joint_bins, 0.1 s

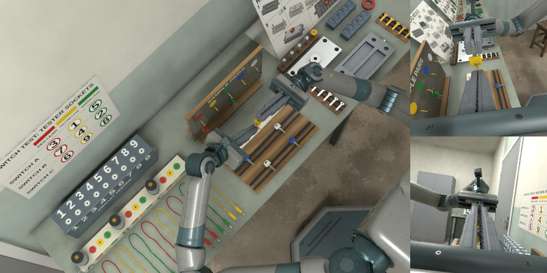R joints 34 23 -31 105 -54 47 116, 567 38 346, 0 96 29, 100 0 0, 6. L joints 66 49 -58 110 115 -59 -40, 566 78 301, -1 -86 -51, -100 1 0, 1. Torso joints 748. Base. Camera 185 508 1813, 30 -19 -94, -71 -70 -8

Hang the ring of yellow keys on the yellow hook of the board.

124 124 131 126 132 131 122 0 108 124 142 124 146 134 104 0 128 128 128 128
